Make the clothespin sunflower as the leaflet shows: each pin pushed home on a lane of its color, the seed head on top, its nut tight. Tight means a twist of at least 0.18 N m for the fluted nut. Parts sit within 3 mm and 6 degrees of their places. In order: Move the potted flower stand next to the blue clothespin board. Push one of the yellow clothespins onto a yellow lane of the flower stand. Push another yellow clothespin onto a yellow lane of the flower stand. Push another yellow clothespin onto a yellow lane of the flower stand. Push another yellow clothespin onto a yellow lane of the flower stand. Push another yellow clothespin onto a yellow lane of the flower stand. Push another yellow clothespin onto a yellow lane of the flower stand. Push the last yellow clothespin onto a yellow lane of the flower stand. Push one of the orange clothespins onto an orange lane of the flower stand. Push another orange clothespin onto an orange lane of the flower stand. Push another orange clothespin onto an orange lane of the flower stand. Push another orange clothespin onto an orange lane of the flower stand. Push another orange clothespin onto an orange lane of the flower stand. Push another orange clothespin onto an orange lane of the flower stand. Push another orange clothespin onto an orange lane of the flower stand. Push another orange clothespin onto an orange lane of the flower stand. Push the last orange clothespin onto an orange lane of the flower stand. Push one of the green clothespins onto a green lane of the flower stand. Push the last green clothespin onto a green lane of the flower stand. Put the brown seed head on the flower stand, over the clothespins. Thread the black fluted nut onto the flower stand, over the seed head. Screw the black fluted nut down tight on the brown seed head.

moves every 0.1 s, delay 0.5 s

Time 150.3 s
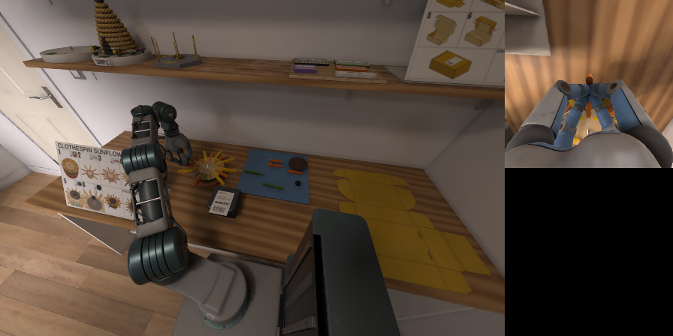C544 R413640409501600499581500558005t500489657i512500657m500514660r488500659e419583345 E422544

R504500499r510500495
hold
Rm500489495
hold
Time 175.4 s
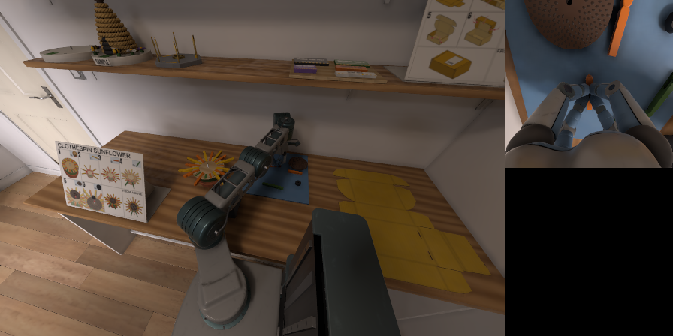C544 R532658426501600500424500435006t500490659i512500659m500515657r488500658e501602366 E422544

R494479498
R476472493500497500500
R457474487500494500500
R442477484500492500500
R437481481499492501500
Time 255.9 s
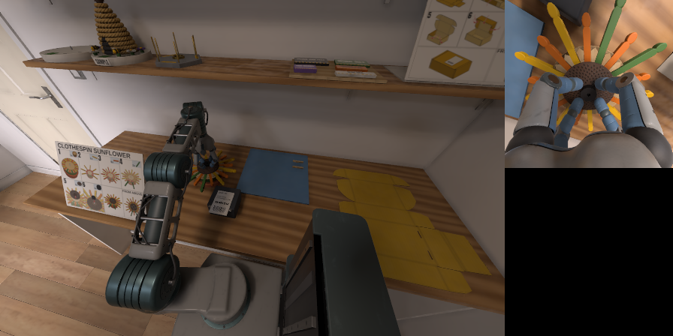C544 R443637404500600500407500538036t500472657i528500657m500528657r472500657e442580333 E422544

R500500500500448500500
R500500500500452500500
R501501500500471500500
R501501500500490501500
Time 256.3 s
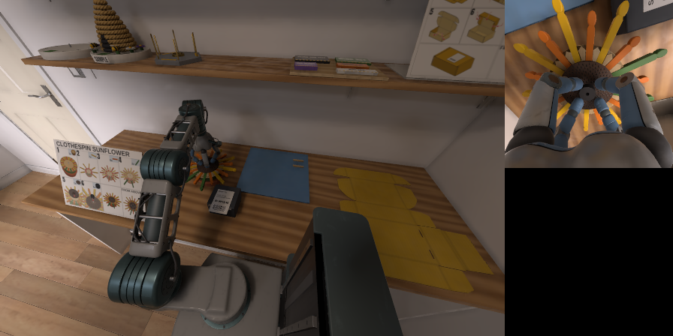C544 R443635404500600500408500462036t500472657i528500657m500528657r472500657e442577332 E422544

R500500499
hold
Rt500504500i495500500m500496500r504500500
hold
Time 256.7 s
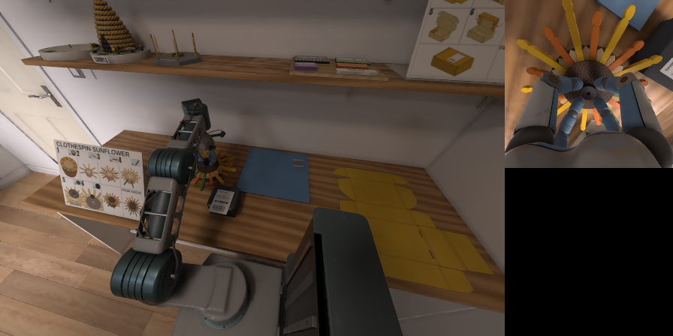C544 R443635404501600500456500410036t500472657i528500657m500528657r472500657e444579335 E422544

Ri495500500
Rt500504500i495500500m500496500r504500500
Rt500504500i495500500m500496500r504500500
Rt500499500i495500500
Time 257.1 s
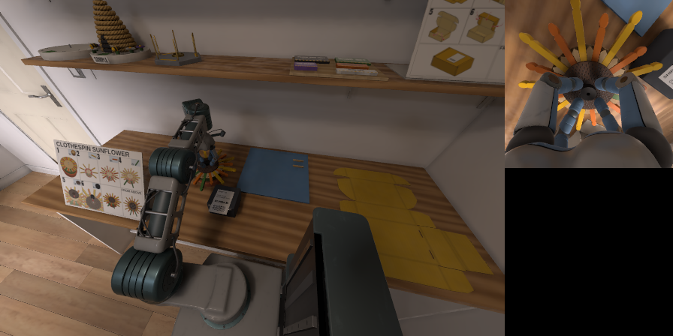C544 R443635404500600500460500409036t500472657i528500657m500528657r472500657e445578335 E422544

Ri500500499m500496500r499500500
Rt500503499i495500498m500497499r504500499
Rt500509497i488500494m500490495r511500495
Rt500513495i481500491m500484492r518500492
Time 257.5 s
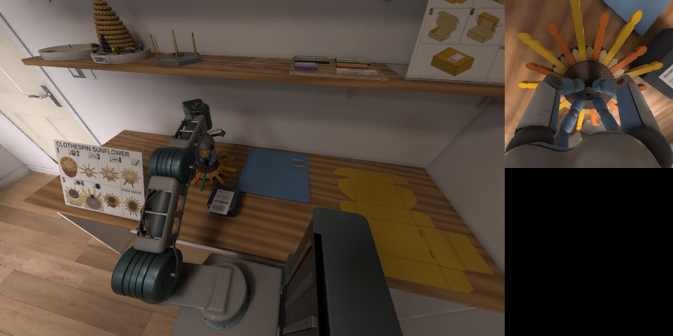C544 R443635404500600500459500409027t500477657i522500658m500523657r477500657e445578335 E422544

R500500500500504500500t500513494i481500490m500483491r518500491
R499500500500522500500
R499500500500541500500
R500500500500551500500t500511495
R500499500500553499500
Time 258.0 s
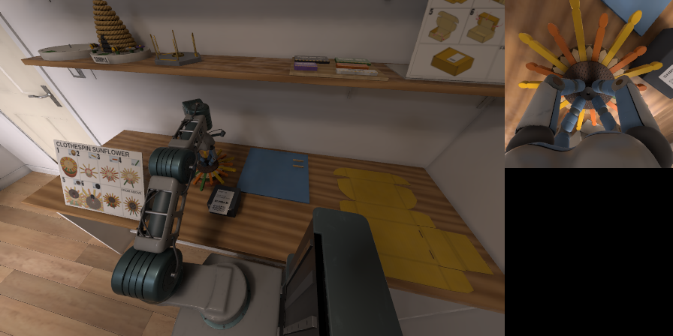C544 R443635404500600500459500409023t500478657i521500657m500520657r478500657e445578335 E422544

R500499500500553499500
R500500500500553500500
R500500500500553500500e496500497
R500500500500553500500
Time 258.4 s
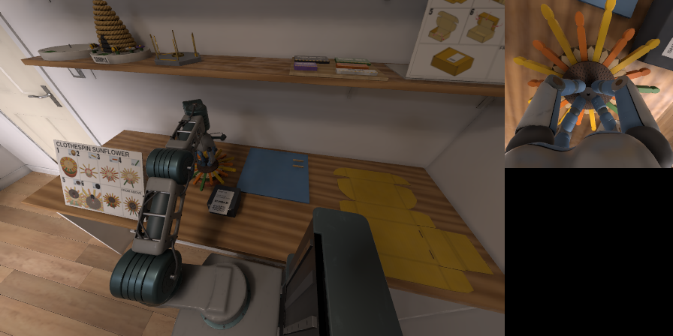C544 R443635404499600500426499433022t500479657i520500657m500520657r479500657e444578334 E422544

R500499499500552500500
R500499499499552500500
R500500499499553500500
R500500499500553500500
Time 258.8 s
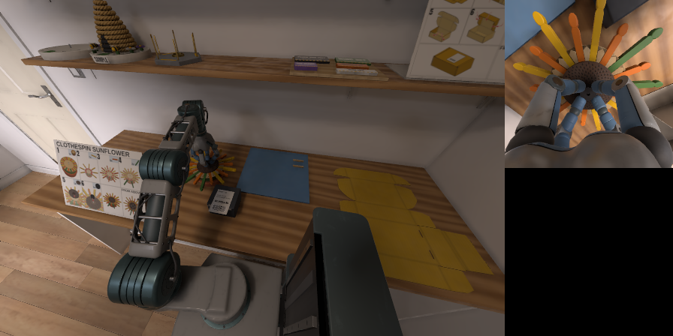C544 R443635404499600500400499506022t500479657i520500657m500520657r479500657e441577332 E422544

R500500499500552500500
R500500499500552500500
R500500498500553500500e504492496
R500499498500553500500
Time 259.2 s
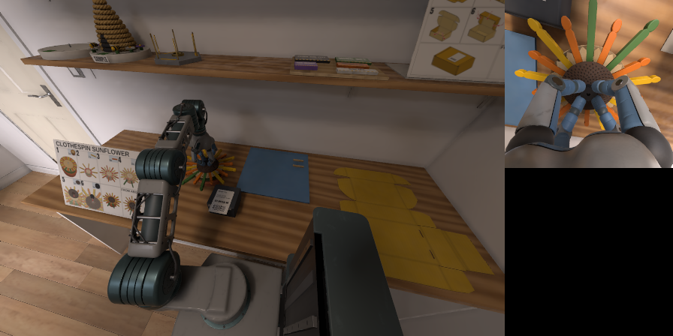C544 R443635404500600500434500575022t500479657i520500657m500520657r479500657e439576332 E422544

R500499498500554501500i482501491r517501491
R500500499500553500500i482501491r517501492
R499499499500553500500i482501491r517501491
R499500499500553500500i481502491r517502492e510479494
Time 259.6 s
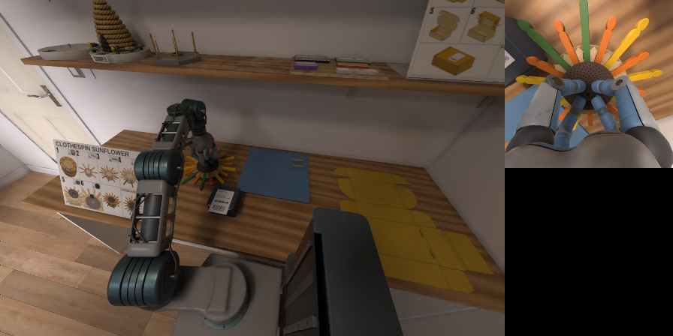C544 R443635404500600500507500600022t500479657i520500657m500520657r479500657e437579333 E422544

R499500499500552500500i481502491m500484492r517502492
R499500499501558501500i482502491r517502491
R499499499500556501500i482502491r517502492e498517501
R498499499500552501500i481502490r517502491
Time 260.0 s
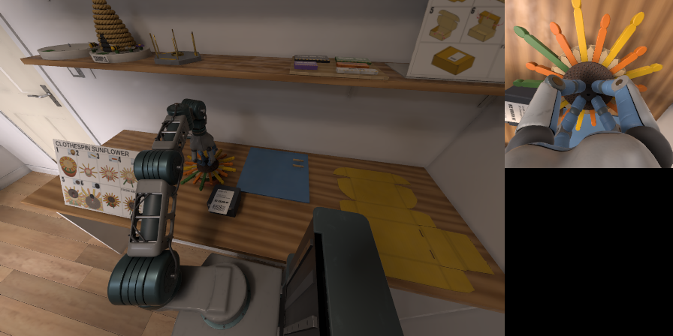C544 R444634404500600500576499565022t500479657i520500657m500520657r479500657e437578333 E422544

R498500499500552500500i481502490r517502491
R498500499500552500500i481502490r517502491
R498500500500553500500i481502491r517502492
R498500500500549500500i482502491r517502492
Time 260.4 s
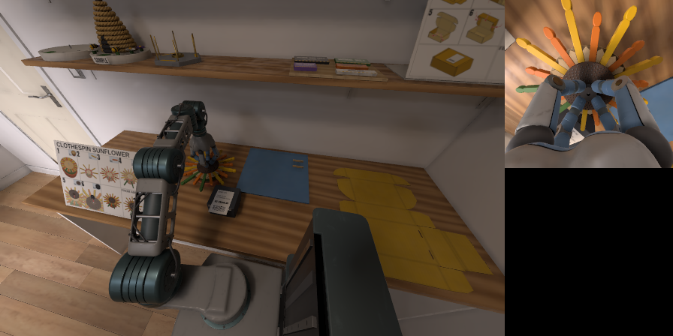C544 R444635404501600500600499491022t500479657i520500657m500520657r479500657e438575332 E422544

R498500500500530499500i481502491r517502492
R498500500500511499500i481502490r517502491
Ri481502490r517502491
Ri481502490r517502491
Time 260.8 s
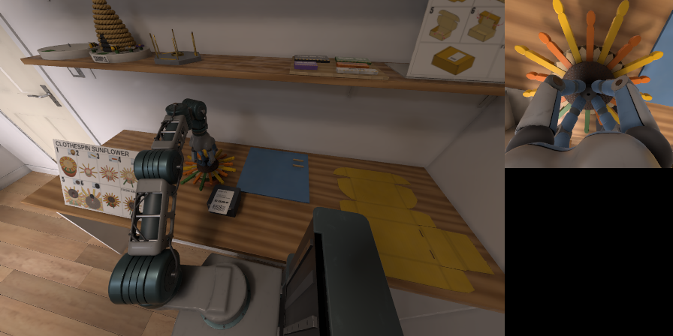C544 R444635404500600500564500423022t500479657i520500657m500520657r479500657e436579334 E422544

Rt500509496i486502493m500488494r513502494
R498499500500497500500t500503499i495501498m500496498r504501498
R498499500500496500500t500499500i501500500m500501500r499500500
R498500500500493501500t500497500i503500500m500503500r497500500
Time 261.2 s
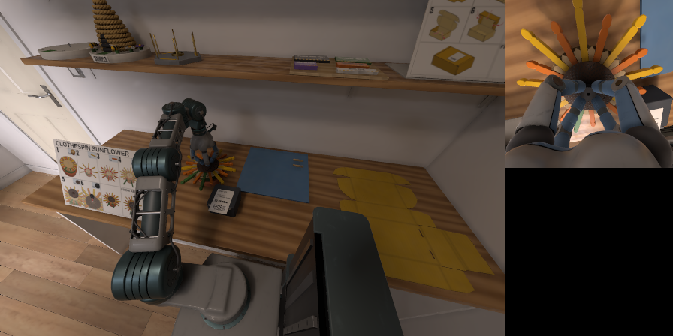C544 R444635404500600500530500405022t500479657i520500657m500520657r479500657e434578336 E422544

R499500500500486501500t500495500i504500500m500504500r495500500
R499500500500470500500r496500500
R500500500500454500500t500498500i502500499
R500499500500447500500
R500499500500446500500m500501500
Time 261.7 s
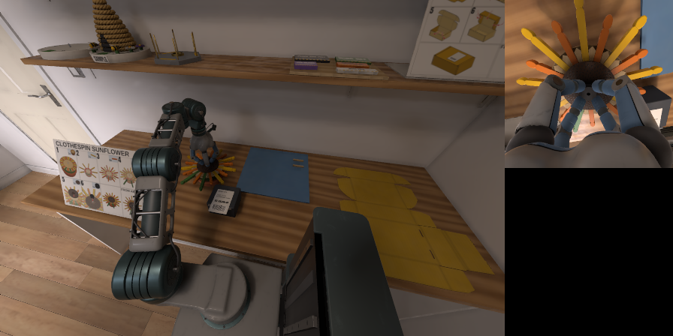C544 R444634404501600500532500405024t500478657i521500658m500521657r478500657e434578336 E422544

R500499500500446500500i502500500m500502500r499500500
R501500500500447500500t500499500
R501499501500447501500m500502500
R501499501500447501500
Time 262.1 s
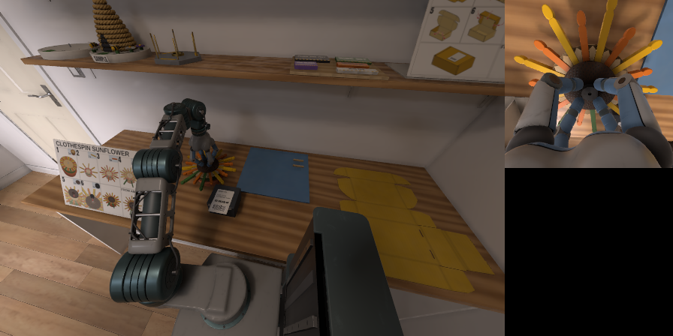C544 R443635404500600500568500427033t500473657i526500658m500525657r474500657e435578334 E422544

R501499501500447500500
R499500500500446500500r499500500
R499501500500446500500
R500501500500447500500
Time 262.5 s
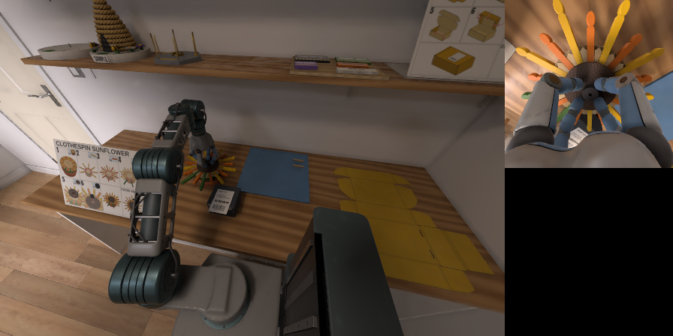C544 R443635403501600500600499499034t500473657i527500657m500526657r473500657e438575332 E422544

R500501499500447500500e497492498
R500501499500446500500
R500500499500445500500
R501499500500446500500e496491500
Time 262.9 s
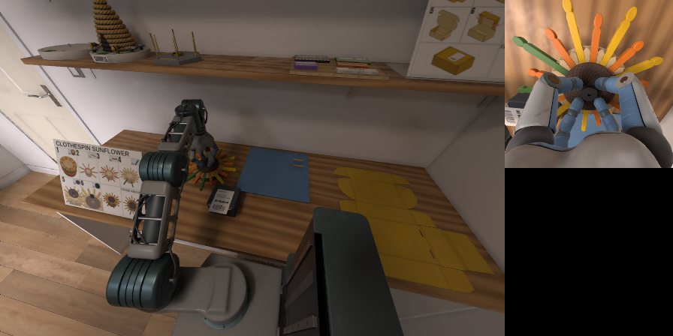C544 R443634404500600500569500572036t500472657i528500657m500527657r473500657e441579333 E422544

R500500501500447500500
R498499499500446499500
R501499500500446500500e498499501
R501500501500446500500e494492499
